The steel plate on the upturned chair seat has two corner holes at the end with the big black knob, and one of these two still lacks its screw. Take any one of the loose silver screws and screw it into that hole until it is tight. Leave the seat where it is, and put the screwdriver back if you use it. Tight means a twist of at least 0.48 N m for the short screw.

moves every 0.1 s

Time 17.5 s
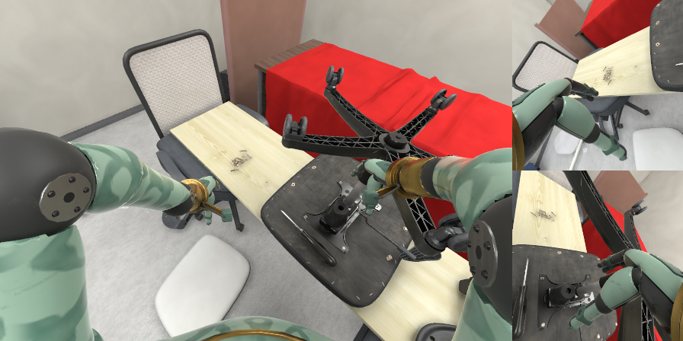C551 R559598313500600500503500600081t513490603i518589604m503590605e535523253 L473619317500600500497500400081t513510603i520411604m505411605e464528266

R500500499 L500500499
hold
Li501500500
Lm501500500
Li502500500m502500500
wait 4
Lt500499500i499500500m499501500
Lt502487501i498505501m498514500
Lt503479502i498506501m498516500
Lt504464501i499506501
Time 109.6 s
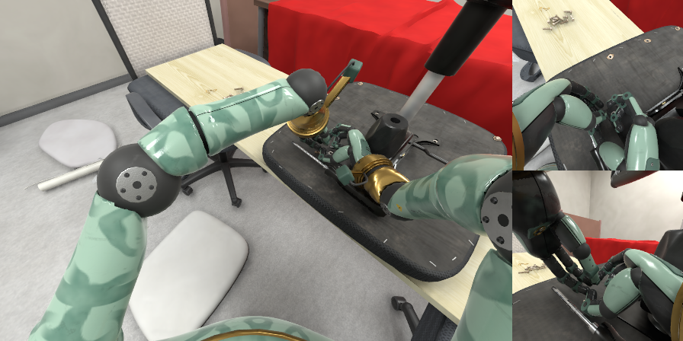C551 R538582334444560558541459582010t515522590i515552591m505537559e542525259 L538578330572570501549451428005t516458601i517438606m503441606e473543278

Rt499500500
R501501499t500501500
R502501498t500502500i499500500
R502500498t500502500
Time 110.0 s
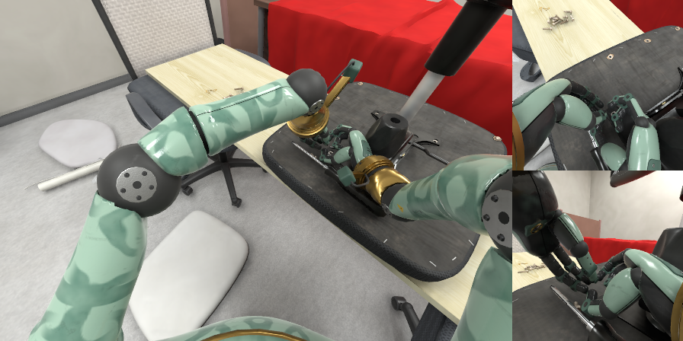C551 R539583334444560558541459582009t514523590i515552591m505537562e543525259 L538578330572570501549451428005t516458601i517438606m503442606e473543278

R501499498t500503500
hold
hold
hold
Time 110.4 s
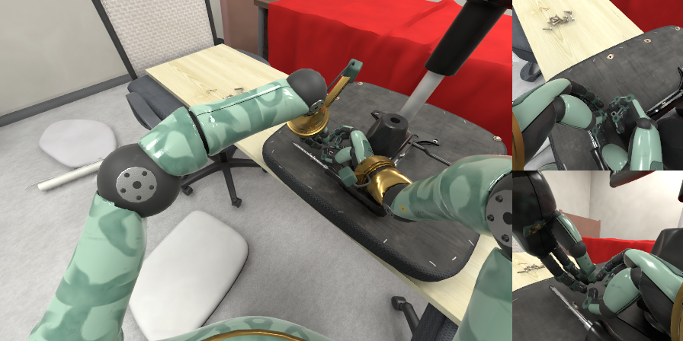C551 R539583334444560558541459582007t514525590i515552591m506537562e543525259 L538578330572570501549451428005t516458601i517438606m503442606e473543278

Rt500501500 Li501503500m500503500
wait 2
Li500502500m500503499
Lm500503499
hold
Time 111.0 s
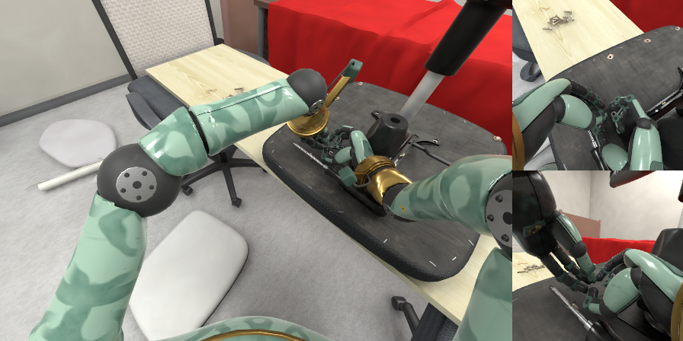C551 R539583334444560558541459582006t515526590i515552591m506537562e543525259 L538578330572570501549451428001t516458601i518442606m503446605e473543278

hold
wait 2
Rt500498500i500502500 L494496499
R499499499499499499500 L488492499
R499499499497498496500 L482491496
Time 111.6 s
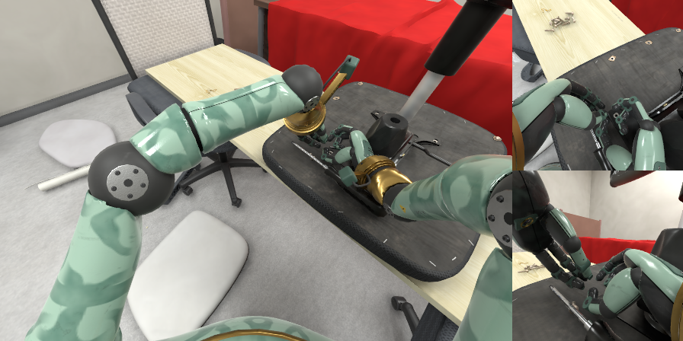C551 R539583334444560557540459582007t514525590i515553591m506537562e543525259 L536577330572570501549451428000t516458601i518442606m503447605e470541278

R498498499496497493500 L478492492
R497497499493495490500 L477497488e472491498
R497498499491493487500 L478502485
R497498500490493486500 L482503485500500500500
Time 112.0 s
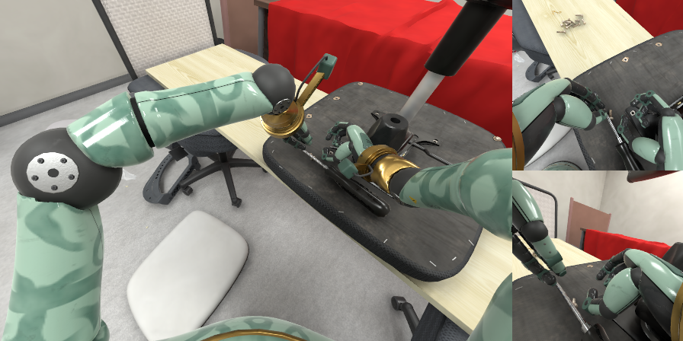C551 R538582333450574546528463589009t514524590i515554591m505537562e543523255 L526575325572570501548451427000t516458601i518442606m503447605e459536276

R497497500490493486500 L486502488
R496498499490493486500e521497494 L490502491
R496499499491493487500e531499497 L493501494
R498497500493493488500e520501501
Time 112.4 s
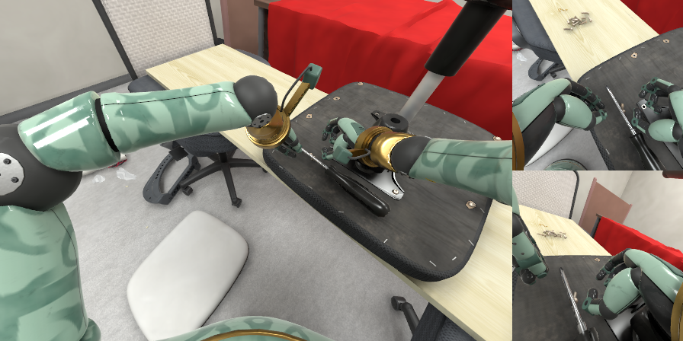C551 R537582333463588529511473596009t514524590i515554591m505537562e552522252 L522576322572569501549451427000t516458601i518442606m503447605e454534274

R499497501495493490500 L499500499
R498499500495493491500
R496501499494492489500
R496501498493489488500
